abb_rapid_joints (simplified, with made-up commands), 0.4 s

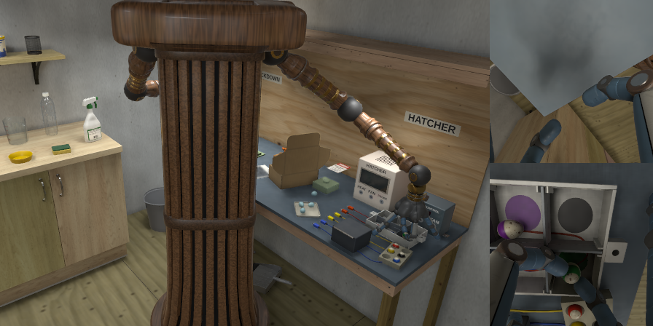R joints 76 56 100 67 -60 -70 35, -189 -816 873, 0 0 -100, -99 12 0, 19, tips 0 -19 162, 129 0 171, 0 19 162, -129 0 171. L joints 27 52 -78 79 51 -92 94, 729 88 1019, 0 -1 -100, -67 -74 1, 46, tips 0 32 163, 144 0 159, 0 -33 163, -146 0 157. Torso joints 602. Base. Camera -1605 -21 1858, 91 -7 -42, -6 -100 3
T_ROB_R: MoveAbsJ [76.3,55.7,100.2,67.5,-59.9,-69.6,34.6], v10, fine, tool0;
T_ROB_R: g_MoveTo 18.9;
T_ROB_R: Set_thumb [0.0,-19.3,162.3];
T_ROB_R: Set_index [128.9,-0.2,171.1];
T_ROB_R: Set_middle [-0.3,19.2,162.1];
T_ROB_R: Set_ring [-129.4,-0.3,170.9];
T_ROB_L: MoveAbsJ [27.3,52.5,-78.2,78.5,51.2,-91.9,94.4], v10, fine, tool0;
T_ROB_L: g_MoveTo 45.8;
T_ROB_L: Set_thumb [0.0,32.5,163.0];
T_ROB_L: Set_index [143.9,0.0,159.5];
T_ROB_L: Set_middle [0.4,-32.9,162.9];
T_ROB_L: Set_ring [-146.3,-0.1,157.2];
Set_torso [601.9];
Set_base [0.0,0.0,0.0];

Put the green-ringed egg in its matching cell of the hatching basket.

T_ROB_R: MoveAbsJ [76.2,55.6,100.2,67.5,-60.0,-69.5,34.7], v10, fine, tool0;
T_ROB_R: g_MoveTo 23.0;
T_ROB_R: Set_thumb [0.0,-20.9,162.3];
T_ROB_R: Set_index [129.2,-0.2,171.3];
T_ROB_R: Set_middle [-0.3,20.8,162.1];
T_ROB_R: Set_ring [-129.8,0.2,170.6];
T_ROB_L: Set_index [147.4,0.0,156.1];
T_ROB_L: Set_middle [0.4,-33.0,162.8];
T_ROB_L: Set_ring [-146.1,-0.1,158.0];
